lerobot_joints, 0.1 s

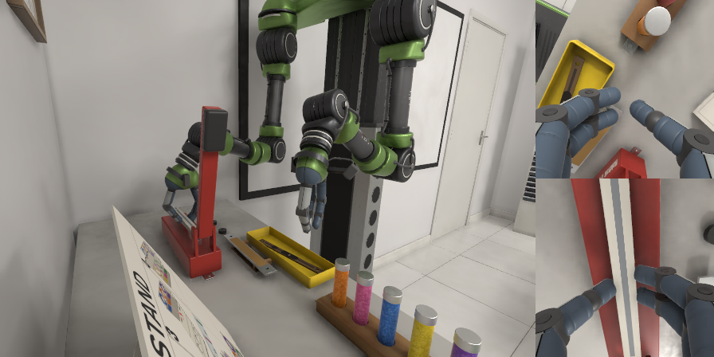R joints -14 -1 108 -16 -71 -156, 510 -142 891, 0 0 -100, -99 17 0, 15, tips 0 -16 144, 12 16 146, -12 16 146. L joints -4 -13 133 -16 -83 -159, 414 225 967, 0 0 -100, 94 34 0, 9, tips 0 13 145, 12 -12 146, -12 -13 146. Torso joints 683. Base. Camera 818 529 1176, -67 -71 -23, -73 68 2
{"right_j1.pos": -14.1, "right_j2.pos": -0.8, "right_j3.pos": 108.1, "right_j4.pos": -15.9, "right_j5.pos": -70.7, "right_j6.pos": -155.7, "right_grip.pos": 12, "right_thumb_x.pos": 0.0, "right_thumb_y.pos": -15.7, "right_thumb_z.pos": 144.5, "right_index_x.pos": 11.5, "right_index_y.pos": 16.2, "right_index_z.pos": 145.9, "right_middle_x.pos": -11.5, "right_middle_y.pos": 16.1, "right_middle_z.pos": 146.1, "left_j1.pos": -4.5, "left_j2.pos": -13.0, "left_j3.pos": 133.3, "left_j4.pos": -15.7, "left_j5.pos": -83.1, "left_j6.pos": -158.8, "left_grip.pos": 7, "left_thumb_x.pos": 0.0, "left_thumb_y.pos": 13.5, "left_thumb_z.pos": 145.0, "left_index_x.pos": 11.5, "left_index_y.pos": -12.4, "left_index_z.pos": 146.1, "left_middle_x.pos": -11.5, "left_middle_y.pos": -12.9, "left_middle_z.pos": 146.4, "t1.pos": 682.6, "forward.pos": 0.0, "left.pos": 0.0, "turn_left.pos": 0.0}

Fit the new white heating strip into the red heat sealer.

{"right_j1.pos": -14.1, "right_j2.pos": -0.9, "right_j3.pos": 107.1, "right_j4.pos": -16.0, "right_j5.pos": -69.6, "right_j6.pos": -155.4, "right_grip.pos": 0, "right_thumb_x.pos": 0.0, "right_thumb_y.pos": -2.0, "right_thumb_z.pos": 139.1, "right_index_x.pos": 11.5, "right_index_y.pos": 5.7, "right_index_z.pos": 142.2, "right_middle_x.pos": -11.5, "right_middle_y.pos": 3.8, "right_middle_z.pos": 141.7, "left_j1.pos": -4.5, "left_j2.pos": -13.0, "left_j3.pos": 133.3, "left_j4.pos": -15.7, "left_j5.pos": -83.1, "left_j6.pos": -158.8, "left_grip.pos": 7, "left_thumb_x.pos": 0.0, "left_thumb_y.pos": 13.7, "left_thumb_z.pos": 145.1, "left_index_x.pos": 11.5, "left_index_y.pos": -12.7, "left_index_z.pos": 146.2, "left_middle_x.pos": -11.5, "left_middle_y.pos": -13.2, "left_middle_z.pos": 146.0, "t1.pos": 682.7, "forward.pos": 0.0, "left.pos": 0.0, "turn_left.pos": 0.0}
